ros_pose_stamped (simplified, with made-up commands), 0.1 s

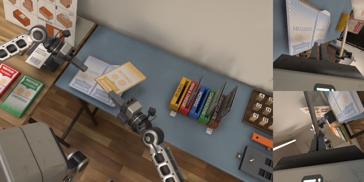R 443 45 165, 14 99 -5, -31 0 -95, 4. L 475 242 100, 18 -75 -64, 15 -62 77, 8. Base. Camera 254 -224 906, 32 26 -91, 63 -77 0
right_pose: {position: {x: 0.4428, y: 0.0455, z: 0.1654}, orientation: {x: -0.706, y: 0.162, z: 0.058, w: 0.687}}
right_gripper: {position: 0.0035}
left_pose: {position: {x: 0.4752, y: 0.2422, z: 0.0997}, orientation: {x: 0.899, y: 0.108, z: 0.048, w: 0.421}}
left_gripper: {position: 0.0080}
base: {forward: 0.0000, left: 0.0000, turn_left: 0.000}

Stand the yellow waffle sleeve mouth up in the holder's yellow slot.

right_pose: {position: {x: 0.4675, y: 0.0174, z: 0.2054}, orientation: {x: -0.646, y: 0.260, z: 0.049, w: 0.716}}
right_gripper: {position: 0.0000}
left_pose: {position: {x: 0.4965, y: 0.2480, z: 0.0999}, orientation: {x: 0.905, y: 0.104, z: 0.046, w: 0.410}}
left_gripper: {position: 0.0090}
base: {forward: -0.0001, left: 0.0000, turn_left: 0.000}
